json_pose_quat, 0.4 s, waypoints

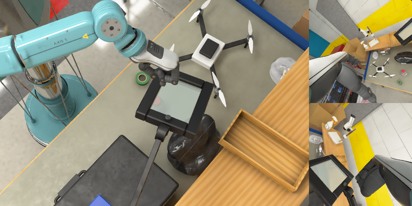R 501 -456 1711, 3 -30 -95, 98 -20 9, 0, tips 21 45 81, 17 48 125, 7 44 74. L 347 -11 1794, 0 0 -100, -100 0 0, 96, tips 15 12 123, 21 -106 124, 4 -106 125. Camera 434 -831 2627, 5 33 -94, 100 -6 3
{"right": {"position": [0.501, -0.456, 1.711], "rotation": [0.128, 0.768, 0.621, -0.085], "gripper": 0.000, "thumb": [0.021, 0.045, 0.081], "index": [0.017, 0.048, 0.125], "middle": [0.007, 0.044, 0.074]}, "left": {"position": [0.347, -0.011, 1.794], "rotation": [0.000, 0.708, -0.706, 0.000], "gripper": 0.096, "thumb": [0.015, 0.012, 0.123], "index": [0.021, -0.106, 0.124], "middle": [0.004, -0.106, 0.125]}}

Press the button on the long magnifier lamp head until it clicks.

{"right": {"position": [0.526, -0.479, 1.656], "rotation": [0.179, 0.783, 0.585, -0.114], "thumb": [0.022, 0.045, 0.080]}}
